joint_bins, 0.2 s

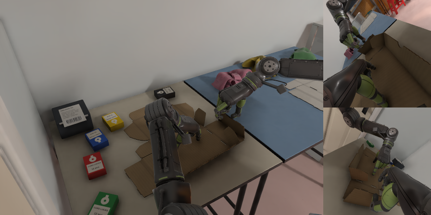R joints 75 36 -79 83 111 -50 -46, 534 -52 60, 6 23 -97, 20 95 24, 23, tips 15 20 107, 17 73 107, 6 44 70, -9 41 62, -21 39 56. L joints 51 21 -33 75 72 -87 -61, 550 108 13, 13 -1 -99, -1 100 -2, 68, tips 13 11 123, 13 -101 125, 6 -44 68, -10 -42 61, -21 -40 55. Torso joints 284. Base. Camera 71 494 616, 69 -42 -59, -54 -84 -3

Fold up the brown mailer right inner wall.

107 131 144 131 141 145 110 52 128 128 128 127 129 128 128 128 129 127 128 128 129 128 129 128 128 128 128 128 128 128 141 128 129 128 128 127 128 128 128 129 128 128 129 128 128 129 128 128 128 128
